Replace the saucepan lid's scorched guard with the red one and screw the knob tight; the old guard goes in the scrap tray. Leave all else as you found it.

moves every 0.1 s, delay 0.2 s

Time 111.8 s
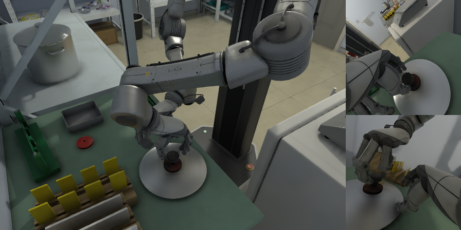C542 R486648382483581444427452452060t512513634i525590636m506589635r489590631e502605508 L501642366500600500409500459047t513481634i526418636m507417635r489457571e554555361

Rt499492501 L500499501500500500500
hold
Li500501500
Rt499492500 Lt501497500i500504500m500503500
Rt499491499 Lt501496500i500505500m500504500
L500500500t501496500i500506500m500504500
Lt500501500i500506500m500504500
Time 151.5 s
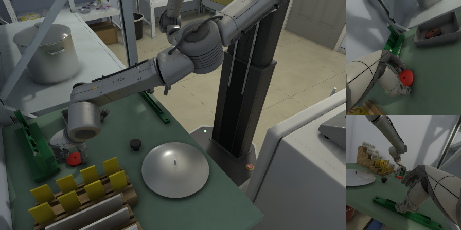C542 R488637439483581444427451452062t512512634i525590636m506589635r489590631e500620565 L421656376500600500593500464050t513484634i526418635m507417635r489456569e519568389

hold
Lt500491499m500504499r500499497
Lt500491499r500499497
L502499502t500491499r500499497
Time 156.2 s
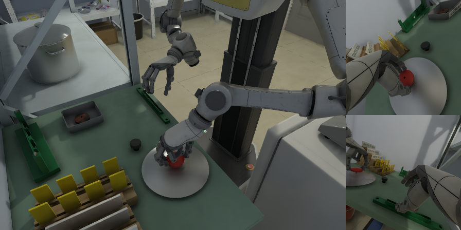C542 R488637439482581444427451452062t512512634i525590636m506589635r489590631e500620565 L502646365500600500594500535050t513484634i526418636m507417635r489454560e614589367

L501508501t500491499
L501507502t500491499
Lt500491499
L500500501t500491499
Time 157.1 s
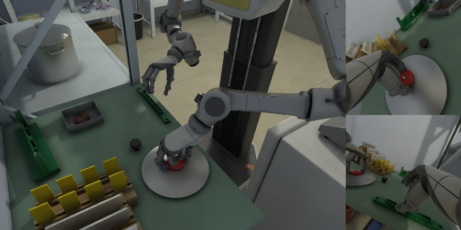C542 R488637439482581444427451452062t512512634i525590636m506589635r489590631e500620565 L502650365500600500594500535050t513484634i526418636m507417635r489454560e614591368

L500487501
L499478502499499501500i500499500m500499500
L494473507497495505500t500502500i500497500m500497500r500501502
L486473512495490510500t499504500i500493500m500495500r500501506
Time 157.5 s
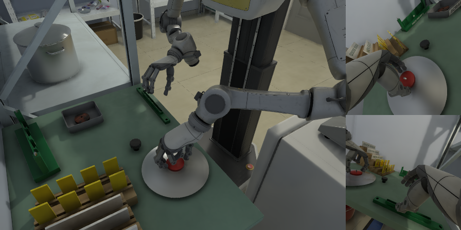C542 R488637439482581444427451452062t512512634i525590636m506589635r489590631e500620565 L502645366499600500594501535052t513485634i526417636m507416635r489454560e614590367

L475483520493484514500t500502500i500495500r500501506e485539532
L464492526493479517500m500497500r500501506e471553549
L458500530498475512500r500501505e453552554
L454502530504474505500r500501504
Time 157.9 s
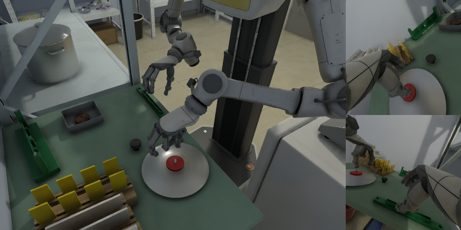C542 R488637439482581444427451452062t512512634i525590636m506589635r489590631e500620565 L491638372482598490582521553060t512488634i526411636m507411635r489455567e608604379

L455507527508475495500
L459511524510478487500r500501501
L469510519509484486500
L480506513507489489500r500500501
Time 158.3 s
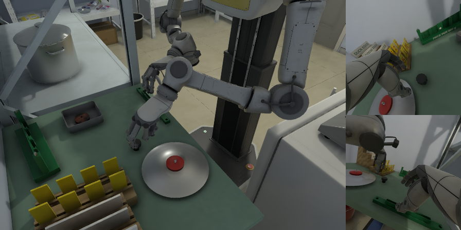C542 R488637439482581444427451452062t512512634i525590636m506589635r489590631e500620565 L473641383490599494558511581060t512488634i526411636m507411635r489456571e579616398

L491502507
hold
L501499500500500500500
hold
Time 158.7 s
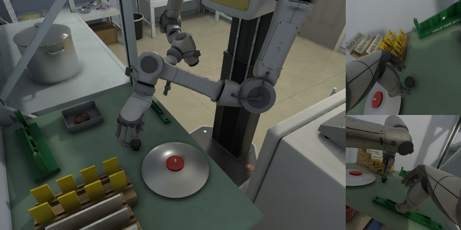C542 R488637439483581444427451452062t512512634i525590636m506589635r489590631e500620565 L468643387500600500551500586060t512488634i526411636m507411635r489456572e567615402

L501501500t500498500i499502500m500502500
L502506500t501495500i499505500m500505500
L504511499t501495500i500505500e505500497
L505514498t501496500i500505500m500505500
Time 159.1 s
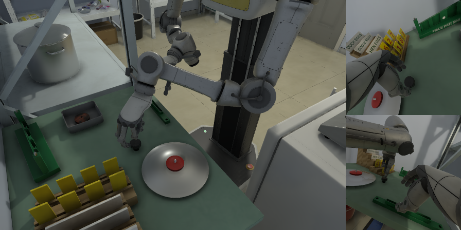C542 R488637439483581444427451452062t512512634i525590636m506589635r489590631e500620565 L468645387500600500551500586054t513484634i525415636m507414635r489456572e567615402

L504515498t500499500i500501500m500501500
L503513500t500495500i500503500m500503500r500500498
L501511501t500498500i500501500m500501500r500500499
L501506501t500498500i500503500m500502500
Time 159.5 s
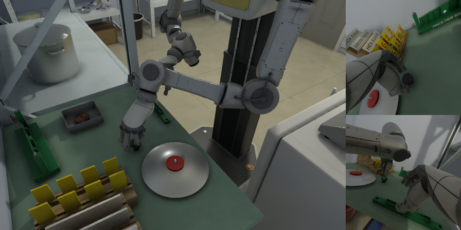C542 R488637439483581444427451452062t512512634i525590636m506589635r489590631e500620565 L470650386500600500551500586048t513481634i525418636m507417635r489456571e570616402

Li500499500r500500501
L501499500i500499500
Li500499500
Lm500499500
hold
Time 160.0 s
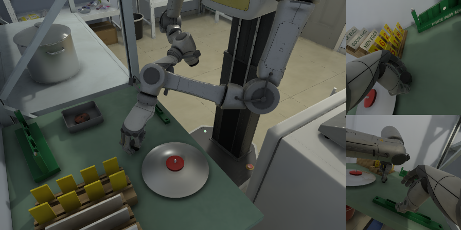C542 R488637439483581444427451452062t512512634i525590636m506589635r489590631e500620565 L470652386500600500551500586045t514480634i526418636m507418635r489456571e570616403

Lt500497500i500504500m500503500
Lt501495500i500506500m500505500
Li500506500
Lt501496500i500506500m500505500
Lt501497500i500506500m500505500
Lt500501500i500501500m500505500
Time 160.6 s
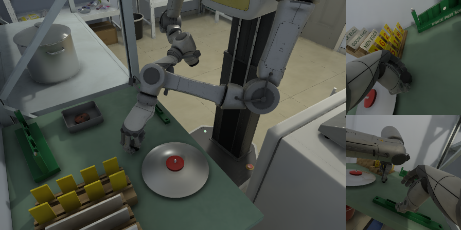C542 R488637439483581444427451452062t512512634i525590636m506589635r489590631e500620565 L470652386500600500551500586035t514475634i526424636m507423635r489456571e570616403

Lm500505500
Lm500505500
Lt500498500i500503500m500500499
Lt501485497i499508498m500504498r500500498
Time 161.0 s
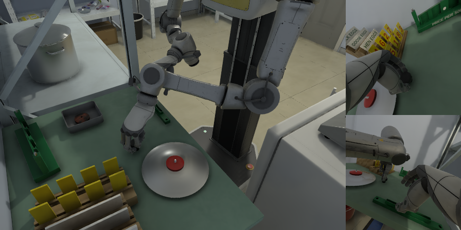C542 R488637439483581444427451452062t512512634i525590636m506589635r489590631e500620565 L470652386500600500551500586033t514477634i526426636m507429635r489456571e570616403

L501493500t502477495i499511497m499508497r500500497
L502484500t503473492i498514496m499511496r500500497
R500500495 L508475497498499504500t502473491i498515495m499512495r500500497
R500501485 L519471491495496510500t502472491i498516495m500513495r500500497
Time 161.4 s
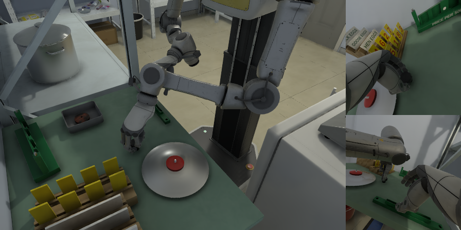C542 R488637439483581444427451452062t512512634i525590636m506589635r489590631e500620565 L470650386500600500551500586029t515474634i526428636m506430635r489456569e570616402

R499502472 L531472485493493514500t503471491i498518495m500514495r500500497e539506495
R497504461 L540477479492491515500t503467489i497519494m500515494r500499497e548505496
R496505453 L543485476494490510500t504463486i496520493m499517493r500499497e545503498
R495505450 L543493474499490502500t504461485i496521493r500499497e534501497
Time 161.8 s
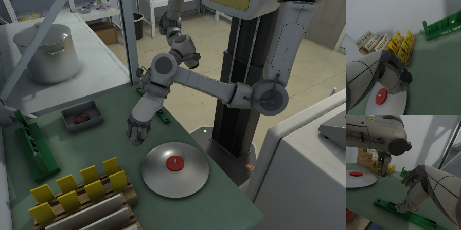C542 R487639428483581444427451452062t512512634i525590636m506589635r489590631e499623554 L480638380482598490542516590028t515474634i527429636m507431635r489456564e584618401

R495506450 L541497473505490493500t504461485r500499497e518498493
R495506450 L537498474510490486500t504461485m500517492e501495489
R496505450 L529501480510492485500t504462485i497522492r500499499
R497505451e498495451 L517508489507495489500t504462485
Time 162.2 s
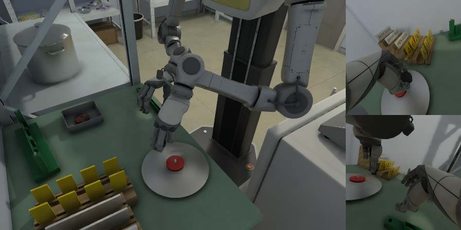C542 R485641409482581444427451452062t512512634i525590636m506589635r489590631e498624533 L496636369487599492530512595028t515473634i525428636m506431635r489455561e593617398

R502505456e500494456 L509510496t504461485
R508504464e505494462 L503505500501499498500t503464487i497520493m499515493
R512503473e508495471 L501500501t502472491i498516495m499512495r500499499
R514503481e508496478 Lt502472491
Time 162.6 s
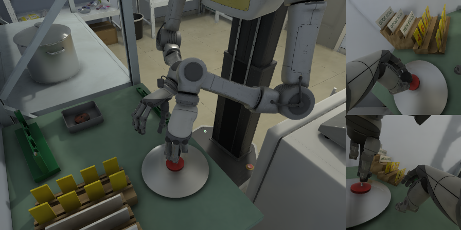C542 R484644389482581444427451452062t512512634i525590636m506589635r489590631e499622514 L503639365500600500525500597028t515473634i526428636m507431635r489454560e593617397

R510502488 Lt502472491
Lt502472491
R501499500 Lt502472491
L500499502t502472491
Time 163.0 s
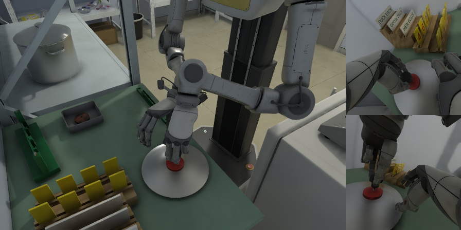C542 R489645381482581444427451452062t512512634i525590636m506589635r489590631e501621508 L503639365500600500525500597028t515474634i526428636m507431635r489453560e593617397

Lt502472491
Lt502472491
R500499502 Lt502472491
Lt501472491
R500499503 Lt501472491
Lt501472491
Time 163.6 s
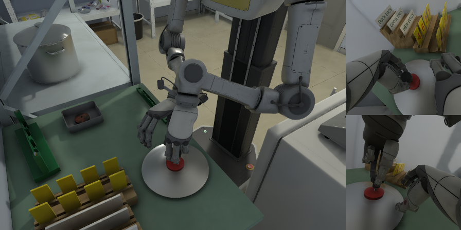C542 R489645381482581444427451452062t512512634i525590636m506589635r489590631e501621508 L503639365500600500525500597028t515474634i526428636m507431635r489453560e593617397

Lt501472491
R500499501 Lt501472491
Lt501472491
Lt501472491
L501499501t501472491
Lt501472491
L501500501t501472491
L500501501t501472491
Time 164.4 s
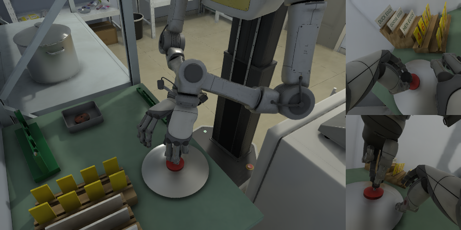C542 R489646381482581444427451452062t512512634i525590636m506589635r489590631e501621508 L503639365500600500525500597028t515474634i526428636m507431635r489453560e593617397

L500502501t501472491
L500503501t501472491
L500503501t501472491
L500503501t501472491
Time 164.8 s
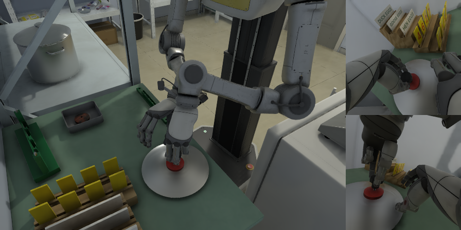C542 R489646381482581444427451452062t512512634i525590636m506589635r489590631e501621508 L503640365500600500525500597028t515474634i526428636m507431635r489453560e593617397

L500503502t501472491
Lt501472491
Lt501470490i497517494r500500501
Lt502467489i497519494m499514494
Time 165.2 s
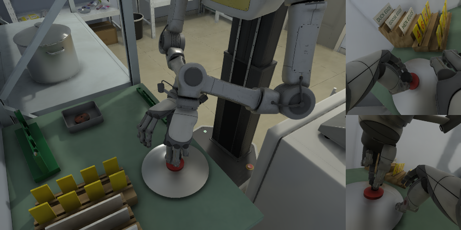C542 R489645381482581444427451452062t512512634i525590636m506589635r489590631e501621508 L503642365500600500525500597028t515474634i526428636m507431635r489453560e593617398

Lt502463486i497521493m499516493
L500500501500501500500t502463486
R500501501 L500500501500504500500t502466488i497519494m500514494
R500504501 L500501502500509500500t501469489i497518494m500513494
R501505501 L500501501500518500500t501470490i497517494m500512495
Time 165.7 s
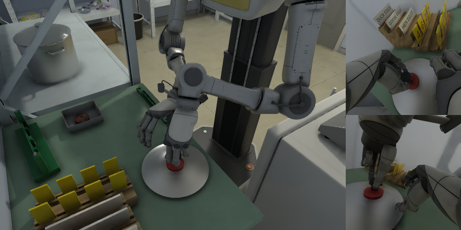C542 R489646381482581444427451452062t512512634i525590636m506589635r489590631e501621508 L503642365500600500526500597028t515473634i526428636m506431635r489453560e594617397

R501505502 L500501501500528500500t501471491i498517495e527485477
R501505503 L500501501500541500500t500472491i498516495m500511496
R501505504 L500501502500551500500t500473492
L500501502501555500500t500473492
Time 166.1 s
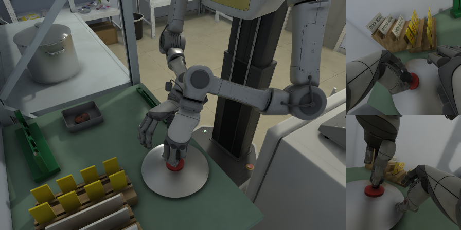C542 R489648381482581444427451452061t512513634i525590636m506589635r489590631e502621508 L502642365500600500555500584028t515474634i526428636m506431635r489453560e605611388

R499503501500500500500t499496500 L500501502501555500500t500474492
Rt499494500 L500501503501552500500t500474492i497515495m500511496
L500501503501548500500t500474492
Rt499493501 L500501503502546500500t500474492
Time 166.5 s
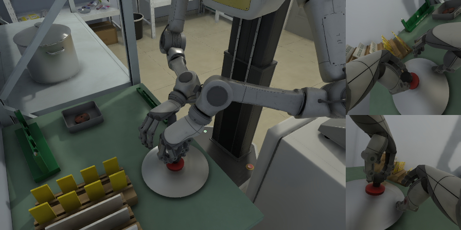C542 R489648382483581444427452452058t513516633i525590636m506589635r489590631e502621509 L502642365501600499599499511028t515474634i526428635m507431635r489453560e614591368

L501501502502545500500t500474492i498515496m500510496
Rt499492501 L501501502501543500500t500473492
R499503501 L501501502501542500500t500474492
Rt499491500 L502501502501543499500t500474492e464491491
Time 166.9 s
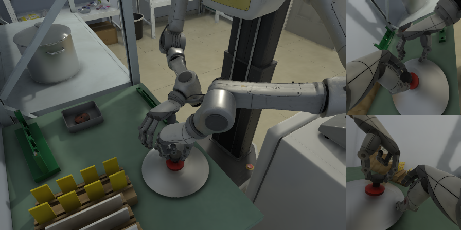C542 R489648382484581444427452452058t513515634i525590636m506589635r489590631e502621509 L502642365500600499589499455028t515474634i526428635m507431635r489453560e607571353

L502501502501546499500t500474492
Rt498490500 L501500502501550499500t499474492
L501500502500554499500t499474492
Rt498490500 L501501502500556499500t499474492
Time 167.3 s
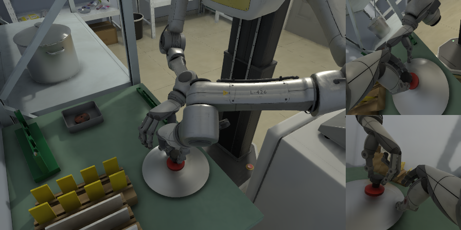C542 R489648382484581444427452452059t513515634i525590636m506589635r489590631e502622509 L502642366499600500544500410028t515474634i526428636m507431635r489453560e591568351

Rt498489499 L502501502500556499500t499474492
L502500502499556499500t499474492
Rt498489499 L502500501499557499500t499474492e455493508
Rt498489500 L501500501499557499500t499474492e457482505
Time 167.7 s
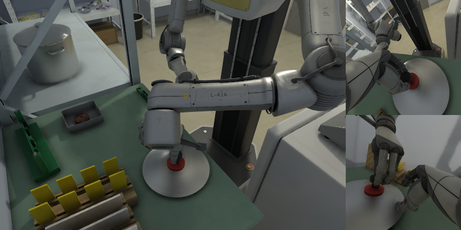C542 R489648382483581444427452452060t513514634i525590636m506589635r489590631e502622509 L502642366499600501466500406028t515474634i526428636m507431635r489453560e571568353

L501500500499553499500t499474492e462474502
Rt498489500 L501500500499534499500t499474492
Lt499474492e488491501
Lt499474492
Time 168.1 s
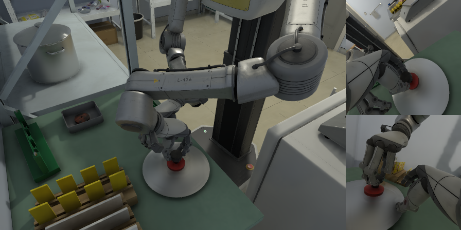C542 R489648382483581444427452452060t512513634i525590636m506589635r489590631e502622509 L503642366499600501410500456028t515474634i526428636m507431635r489453560e558560354

Lt499474492
Lt499480495i498511497m500508497
Rt498489500 L500499501500498500500t499493499i499504499m500503499
L500498501500495500500t500501500i500499500m500499500
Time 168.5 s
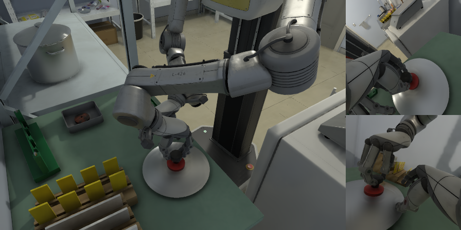C542 R489648382483581444427452452061t512513634i525590636m506589635r489590631e502622509 L503642366500600500408500460028t515474634i526428636m507431635r489453560e557558354

L500498501499488500500
L500498501499479500500i500499500m500499500
Rt498488499 L501494502500465500500t500500499i500499500
L501490502500454500500t500502500i500497500m500497500
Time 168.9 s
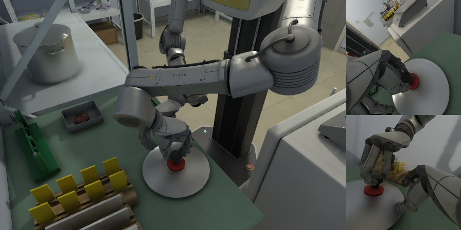C542 R489648382484581444427452452061t512512634i525590636m506589635r489590631e502622509 L503642366500600499417500445032t514476634i526426636m507429635r489453560e559559353

L500488501500447500500t499505500i500493500m500492500r500501503
L500489500500443501500t499507500i500492500m500490500r500503506e543494488
L500493500501441501500t499504500r500503507e548492489
L500496500501441501500t500499500r500502506e554496493
